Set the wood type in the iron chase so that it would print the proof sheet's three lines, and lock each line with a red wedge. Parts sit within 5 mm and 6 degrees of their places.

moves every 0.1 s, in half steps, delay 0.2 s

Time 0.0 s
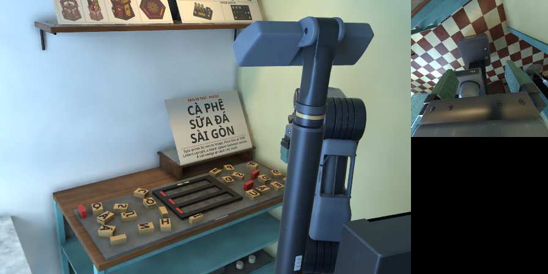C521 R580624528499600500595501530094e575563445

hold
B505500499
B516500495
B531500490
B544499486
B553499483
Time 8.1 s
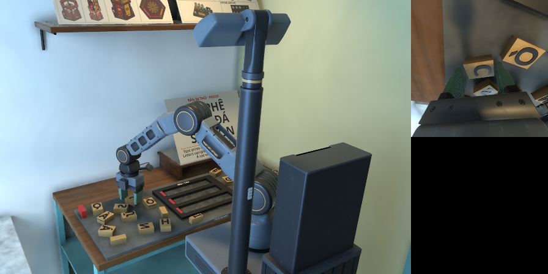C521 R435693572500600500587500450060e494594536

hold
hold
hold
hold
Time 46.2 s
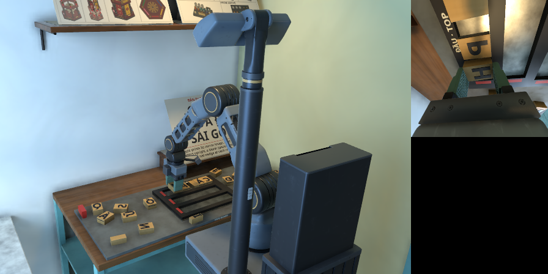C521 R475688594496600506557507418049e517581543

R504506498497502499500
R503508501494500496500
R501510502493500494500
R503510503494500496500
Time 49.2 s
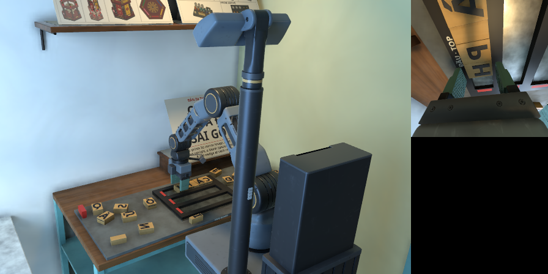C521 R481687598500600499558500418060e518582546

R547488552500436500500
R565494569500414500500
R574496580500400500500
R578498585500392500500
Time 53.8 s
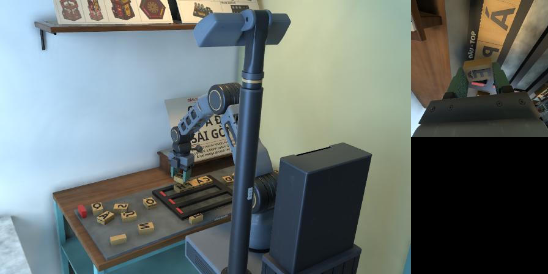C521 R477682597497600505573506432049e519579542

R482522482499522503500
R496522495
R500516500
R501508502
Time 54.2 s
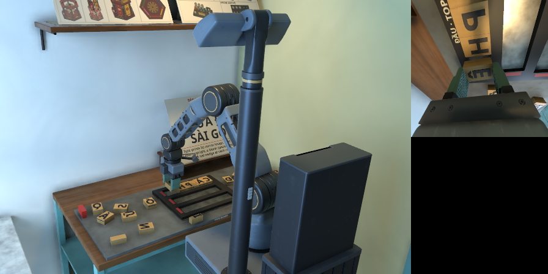C521 R472686592496600506557507418049e516580541

hold
R500500500
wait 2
R500502500
R500504500498502501500
R500506500
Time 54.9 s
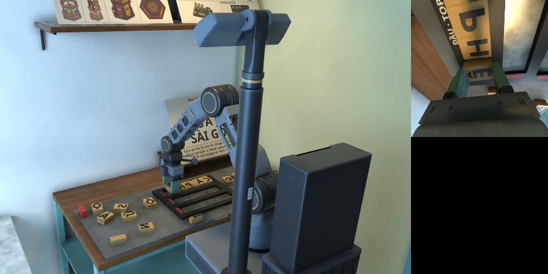C521 R472687592496600506557507418049e515581542

R502506499
R502506499
R503508501497500497500
R503510503493500494500
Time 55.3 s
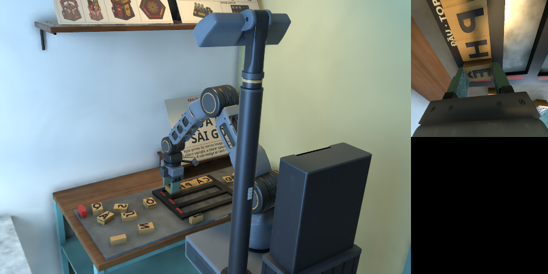C521 R472689592496600505557507418049e515581542

R503510503493500494500
R503508503495500498500
R502506504497500499500
hold
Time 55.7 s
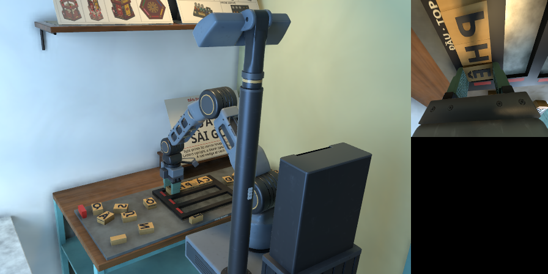C521 R473691593499600501557501418049e514583545

hold
R500502500500500500511
hold
hold
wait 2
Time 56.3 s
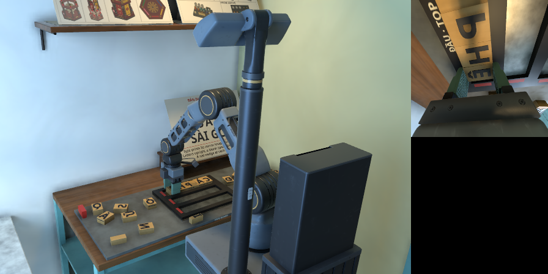C521 R473691593500600500557500418050e514584545

hold
R500496500
R501486502
R500476500
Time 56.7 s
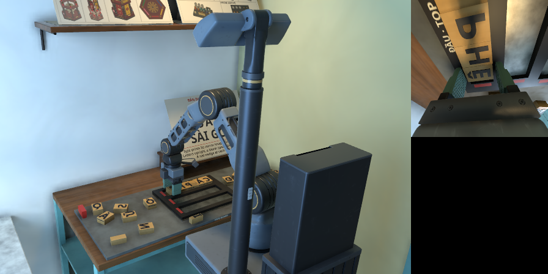C521 R473691593500600500557500418060e514584545

R494472496500498500500
R485474489500492500500
R464482471500478500500
R443490456500464500500
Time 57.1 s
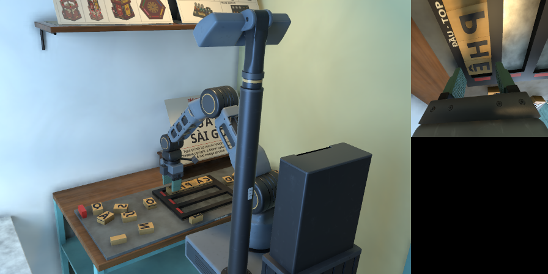C521 R472686592499600500558500418060e515582543

R424494442500452500500
R414496434500446500500
R411498431500444500500
R408500429500444500500
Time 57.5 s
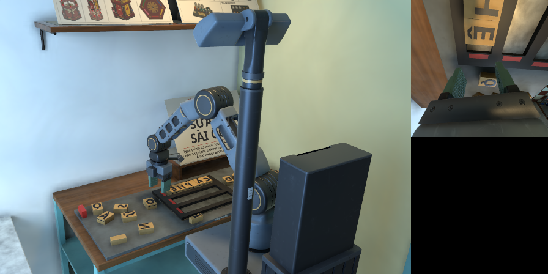C521 R459684582500600500579500439060e510582539

R410502433500444500500
R415506435500446500500
R424508442500454500500
R437508452500462500500
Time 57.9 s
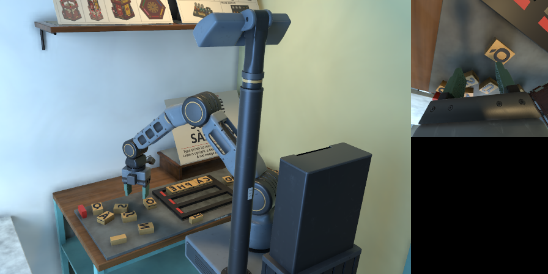C521 R439684566500600501597500477060e501585532

R462506470498476501500
R484504487498488501500
R494500496
hold
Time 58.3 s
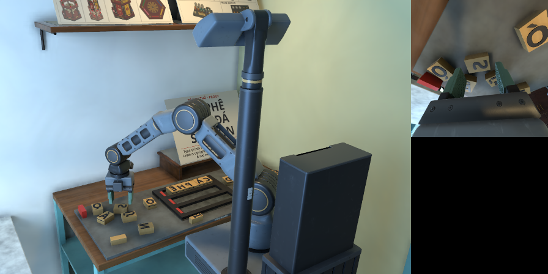C521 R428686557500600500600500501060e494590528

hold
hold
hold
R501502502
R501512502
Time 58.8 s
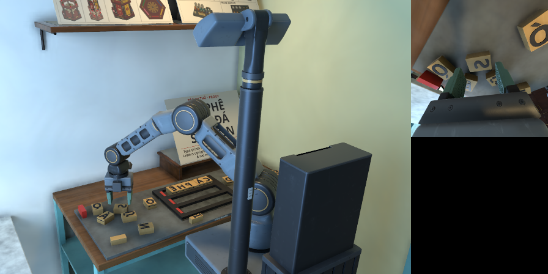C521 R428686557500600500600500502060e493590528

R503522501500498500500
R503528501
R500526500
R500520500
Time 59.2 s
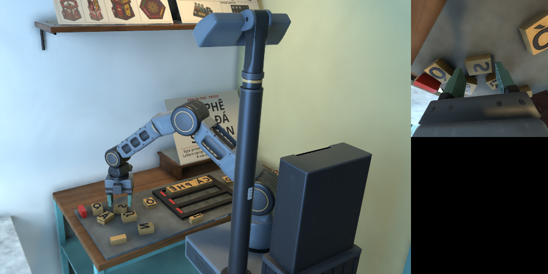C521 R428690557500600500600500503060e492592529

R500512500500500500480
hold
hold
hold
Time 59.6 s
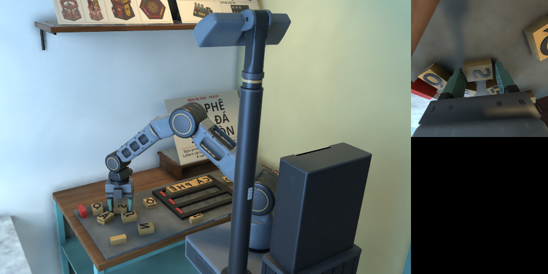C521 R428693557500600500600500503057e491594529

R500500500
hold
R500498500
R500484500
R500468500
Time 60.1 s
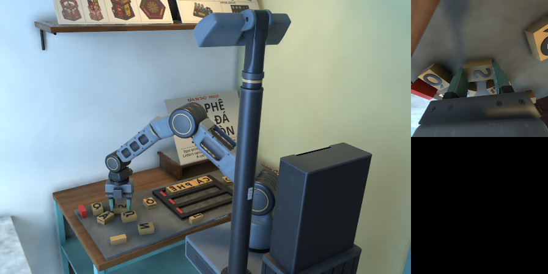C521 R428693557500600500600500503049e491594529

R503456501
R508452503500502500500
R527462513500510500500
R549478525501516502500
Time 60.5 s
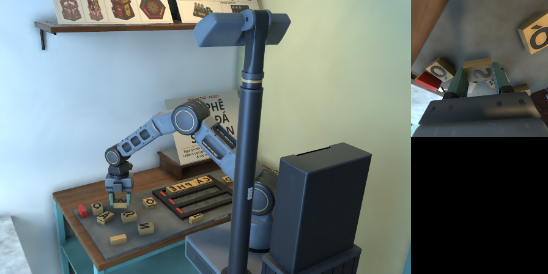C521 R428684558500600500600500502049e494589528

R578488537503524501500
R599492546503532501500
R607494551501534502500
R609494555501534502500
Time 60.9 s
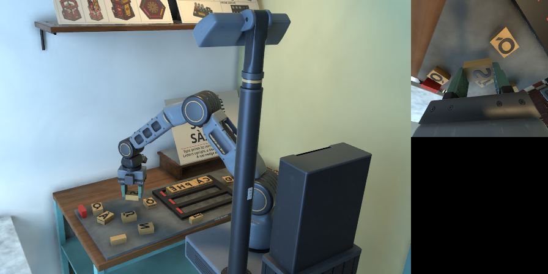C521 R444681565499600501599502484049e504581530

R612496556503536501500
R613498553503536501500
R610500552502536499500
R610500552500536500500
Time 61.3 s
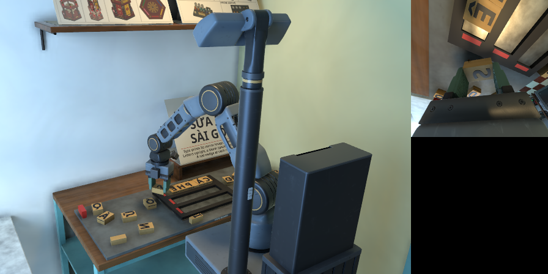C521 R468680577497600503591504459049e517575533

R611502554501534502500
R613504555501534502500
R612504556503536501500
R607506551503536501500
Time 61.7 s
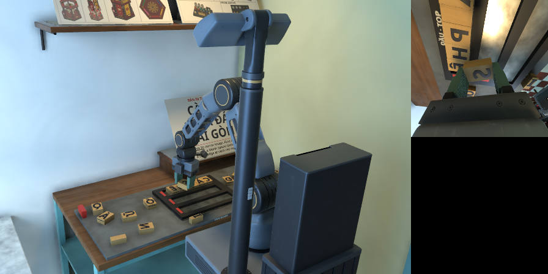C521 R492680589496600504577505436049e528572536

R597510547501530502500
R581514540501526502500
R549520525500516500500
R523522514502508499500
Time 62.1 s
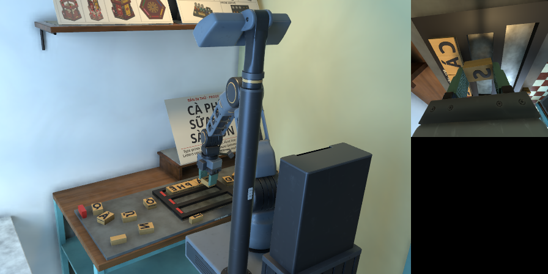C521 R513683599496600505560507420049e535572540

R507520506
R503516501
R500508500
hold
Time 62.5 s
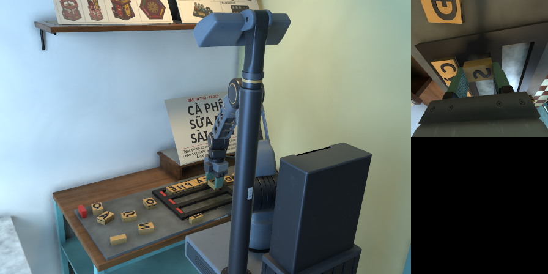C521 R516687601496600506557507418049e536574543

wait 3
R499502503
R500506504498502501500
R501508502
R504506498
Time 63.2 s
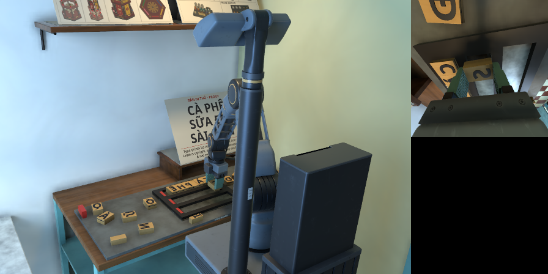C521 R516688601496600506557507418049e536575545

R503506497498500501500
R503508501495500498500
R502510504493500494500
R502510504493500494500
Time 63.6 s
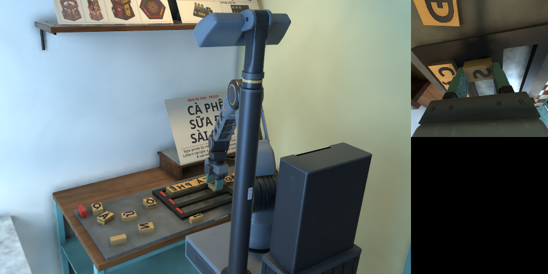C521 R517689601496600504556506418049e535576546

R502510504495500498500
R503508503497500499500
hold
hold
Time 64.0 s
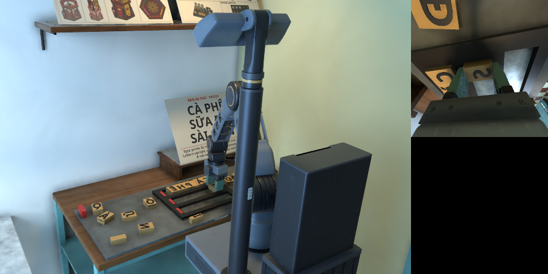C521 R517691602499600500556500417049e535578549

R501502502500500500511
hold
hold
hold
hold
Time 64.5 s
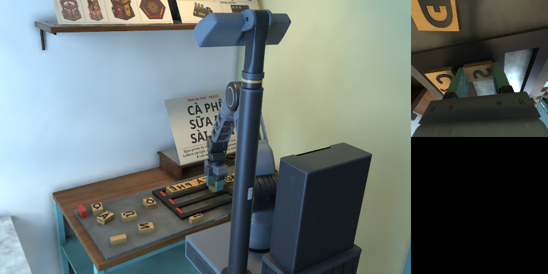C521 R517691602499600499556500417049e534578549

hold
R499496498
R500484500
R499474498
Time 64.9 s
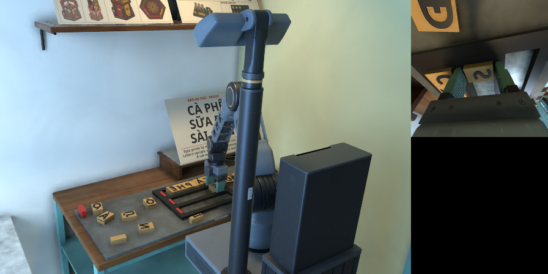C521 R517692602499600499556500417060e535578549

R494472496500498500500
R482474488500492500500
R457484468500478500500
R429490449500464500500
